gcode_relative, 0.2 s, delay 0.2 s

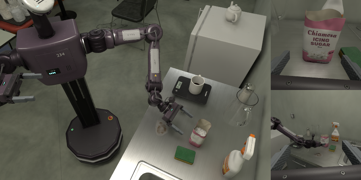R 345 -69 429, 24 97 -7, 97 -24 5, 110. L 540 550 80, 75 56 -35, 61 -79 2, 110. Camera 939 171 1009, -60 17 -78, 32 95 -4

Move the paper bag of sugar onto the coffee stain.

T2 G91 G1 X1.4 Y0.5 Z-0.2 A0.6 B-0.6 C-0.2 S109.7
